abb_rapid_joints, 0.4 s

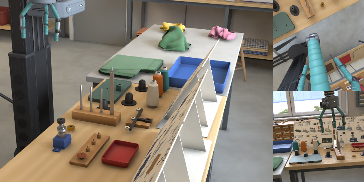R joints 54 15 28 100 -20 57 -100, 273 -490 282, -4 -8 -100, 31 -95 6, 128. Torso joints 876. Base. Camera 1083 -1832 682, -27 89 -37, 95 31 3
MoveAbsJ [54.0,15.3,27.8,100.3,-19.7,57.1,-99.5], vmax, fine, tool0;
g_MoveTo 128.0;
Set_torso [875.7];
Set_base [0.0,0.0,0.0];

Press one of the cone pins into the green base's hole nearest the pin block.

MoveAbsJ [54.1,15.2,28.0,100.0,-19.7,57.4,-99.6], vmax, fine, tool0;
Set_base [1.0,-97.9,0.1];
